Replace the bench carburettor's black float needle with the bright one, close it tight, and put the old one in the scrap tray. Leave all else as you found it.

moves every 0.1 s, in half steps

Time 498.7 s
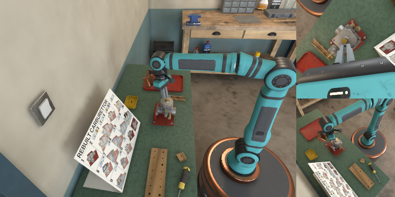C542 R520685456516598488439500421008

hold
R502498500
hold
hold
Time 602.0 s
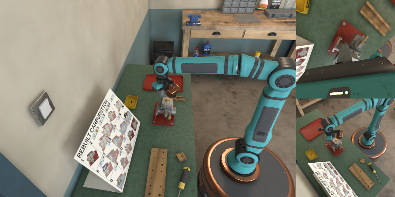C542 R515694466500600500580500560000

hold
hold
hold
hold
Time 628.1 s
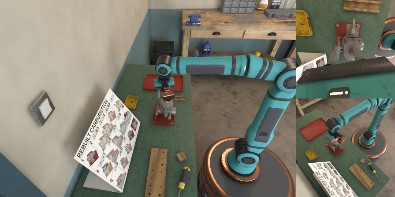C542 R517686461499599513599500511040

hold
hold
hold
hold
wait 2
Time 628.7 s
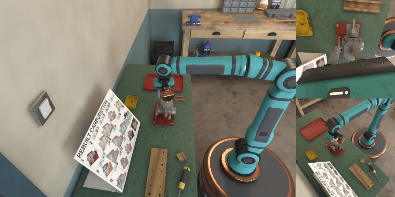C542 R517686461499599513599500511040

hold
hold
hold
hold
hold
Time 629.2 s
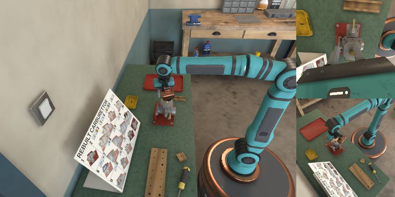C542 R517686461499599513599500511040

hold
hold
hold
hold
hold
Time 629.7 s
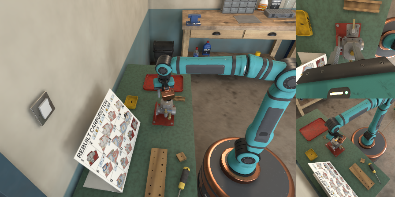C542 R517686461499599513599500511040

R500500504505508489497
R497502508510516479496
R492506515514526464500
R490506517515530456497
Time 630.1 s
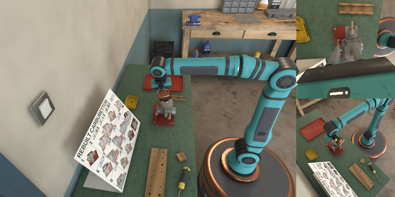C542 R516687463514597518599486500033

R490506521517534452500
R492506519519536450497
R492506519519536452500
R492504517517534454497
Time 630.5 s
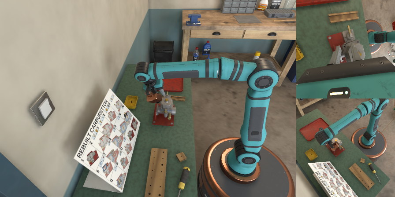C542 R514688466545587522589460477027

R494502517514528462500
R497504512513522468497
R507512507508514481500
R517520504503506490497
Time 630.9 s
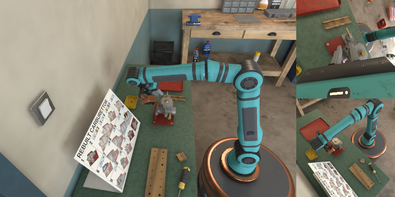C542 R514690468562576520577447463021

R520524502500502498500
R520522502500500500497
R514516501
R508508501500500500497
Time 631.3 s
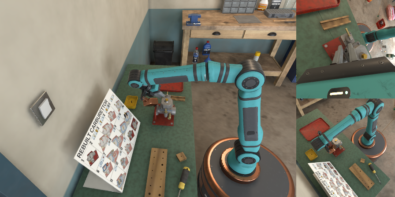C542 R517694468563575520576447463015

hold
hold
hold
hold
hold
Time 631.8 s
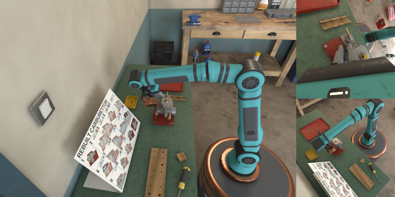C542 R517694468563575520576447463015

hold
hold
hold
hold
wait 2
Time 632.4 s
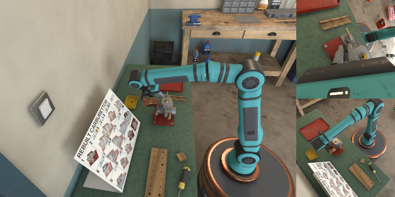C542 R517694468563575520576447463015

hold
hold
hold
hold
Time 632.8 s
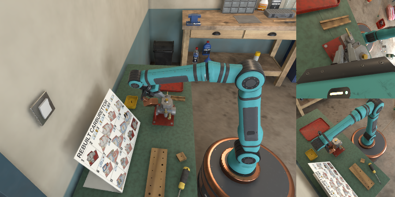C542 R517694468563575520576447463015

hold
hold
hold
hold
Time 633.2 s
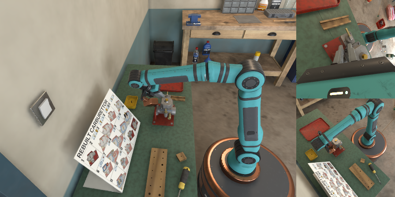C542 R517694468563575520576447463015

hold
hold
hold
hold
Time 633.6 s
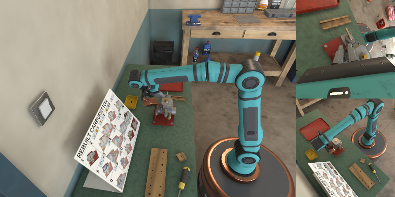C542 R517694468563575520576447463015

hold
hold
hold
hold
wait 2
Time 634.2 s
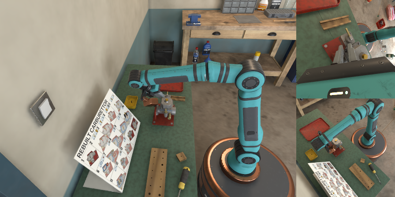C542 R517694468563575520576447463015

hold
hold
hold
hold
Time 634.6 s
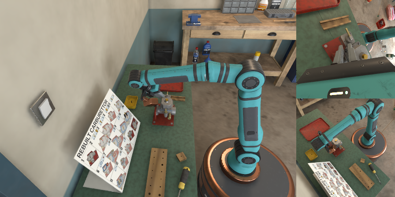C542 R517694468563575520576447463015

hold
hold
hold
hold
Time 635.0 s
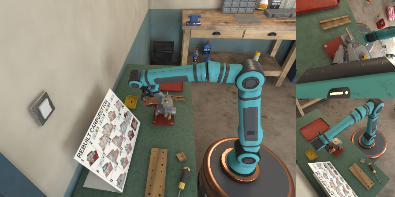C542 R517694468563575520576447463015

hold
hold
hold
hold
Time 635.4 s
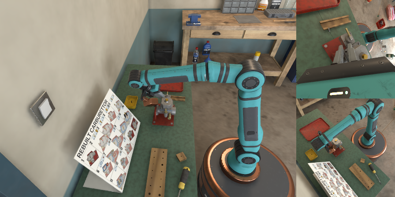C542 R517694468563575520576447463015

hold
hold
hold
hold
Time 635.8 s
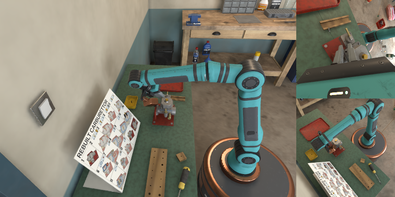C542 R517694468563575520576447463015

hold
hold
hold
hold
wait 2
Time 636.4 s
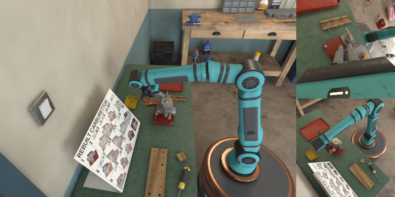C542 R517694468563575520576447463015

hold
hold
hold
hold
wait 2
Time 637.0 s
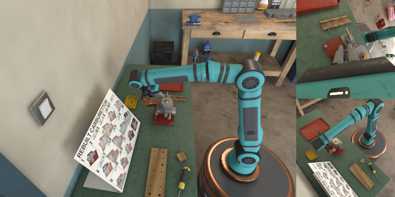C542 R517694468563575520576447463015

hold
hold
hold
hold
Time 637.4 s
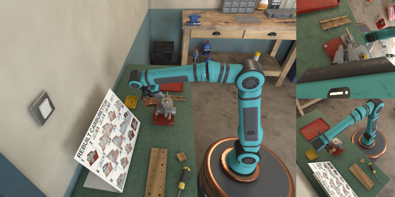C542 R517694468563575520576447463015

hold
hold
hold
hold
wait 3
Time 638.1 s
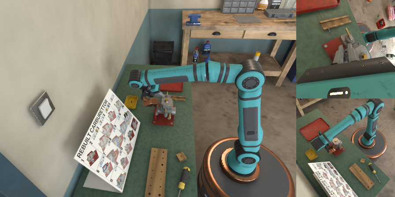C542 R517694468563575520576447463015

hold
hold
hold
hold
hold
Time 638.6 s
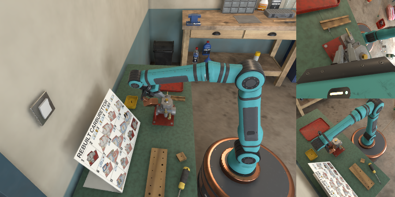C542 R517694468563575520576447463015

hold
hold
hold
hold
hold
